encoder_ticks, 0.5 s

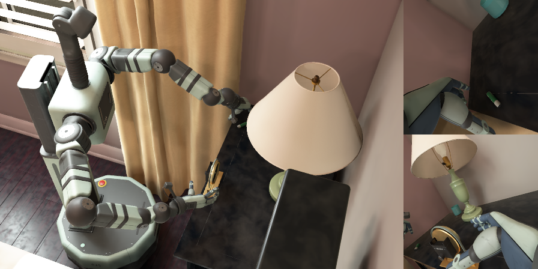R joints 103 72 39 107 -26 -6 -18, 531 -225 107, 21 94 -26, 98 -22 0, 81, tips 13 -10 103, 18 89 104, 3 90 105, -11 90 102. L joints 116 -15 12 57 50 -31 11, 642 170 94, -16 20 -97, -82 -56 2, 61, tips 13 11 103, 13 -89 104, 5 -37 63, -9 -33 56. Torso joints 665. Camera 642 -1176 1492, -8 65 -75, 99 11 -1
3220,2866,2490,3269,1758,1975,1842,81,13,-10,103,18,89,104,3,90,105,-11,90,102,3365,1873,2190,2699,2619,1691,2170,61,13,11,103,13,-89,104,5,-37,63,-9,-33,56,665

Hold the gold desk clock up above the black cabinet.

3222,2867,2490,3270,1760,1975,1841,81,13,-10,103,18,89,104,3,90,105,-11,90,102,3111,1788,1880,2377,2604,1455,2127,61,13,10,103,13,-89,104,5,-36,63,-8,-34,56,665
